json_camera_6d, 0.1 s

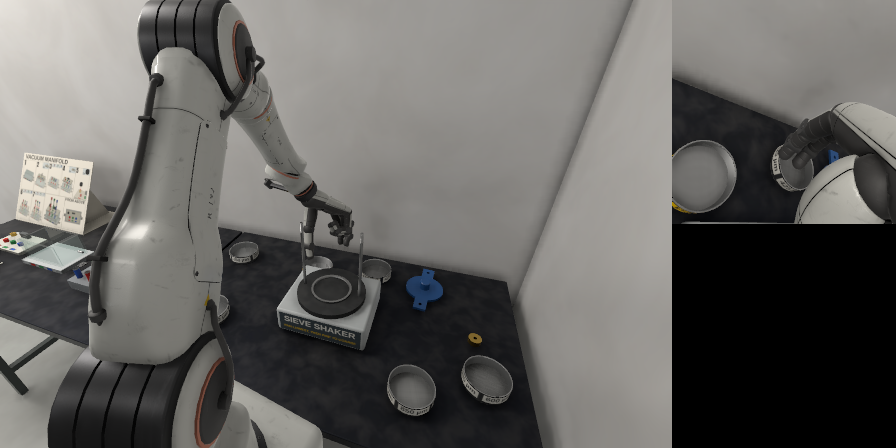R -25 67 931, 7 95 29, 71 -25 65, 114, tips 21 -1 177, 34 134 178, 9 134 178, -14 57 94, -30 55 85. Base. Camera 671, 0 -87 -50
{"arm": {"position": [-0.025, 0.067, 0.931], "rotation": [-0.698, -0.166, 0.697, 0.713, -0.252, 0.654], "gripper": 0.114, "thumb": [0.021, -0.001, 0.177], "index": [0.034, 0.134, 0.178], "middle": [0.009, 0.134, 0.178], "ring": [-0.014, 0.057, 0.094], "little": [-0.030, 0.055, 0.085]}, "base": [0.000, 0.000, 0.000]}

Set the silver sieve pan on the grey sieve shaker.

{"arm": {"position": [-0.048, 0.063, 0.960], "rotation": [-0.590, -0.209, 0.780, 0.805, -0.234, 0.545], "gripper": 0.114, "thumb": [0.022, -0.001, 0.177], "index": [0.033, 0.134, 0.178], "middle": [0.009, 0.134, 0.178], "ring": [-0.015, 0.057, 0.093], "little": [-0.030, 0.056, 0.084]}, "base": [0.000, 0.000, 0.000]}
